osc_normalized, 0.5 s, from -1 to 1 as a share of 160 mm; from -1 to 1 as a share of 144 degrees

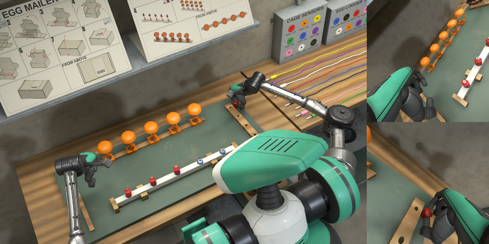R 711 -273 25, 0 1 -100, 100 0 0, 8, tips 18 30 106, 18 62 107, 7 44 71, -10 40 64, -21 39 58. L 534 389 181, 0 1 -100, -90 44 0, 17, tips 17 -25 106, 17 -70 108, 6 -44 74, -10 -40 66, -21 -39 59. Base. Camera -423 447 1306, 65 -27 -71, -46 -88 -9

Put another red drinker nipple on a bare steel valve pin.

[-0.192, 0.248, 0.281, 0.000, 0.000, 0.000, 1.00, 0.001, 0.018, -0.003, 0.006, -0.023, -0.002, 0.000, 0.001, -0.034, 0.001, -0.001, -0.025, 0.002, 0.001, -0.025, 0.000, 0.000, 0.000, 0.000, 0.000, 0.000, 0.65, 0.000, 0.000, 0.000, 0.000, 0.000, 0.000, 0.000, 0.000, 0.000, 0.000, 0.000, 0.000, 0.000, 0.000, 0.000, 0.000, 0.000, 0.000]
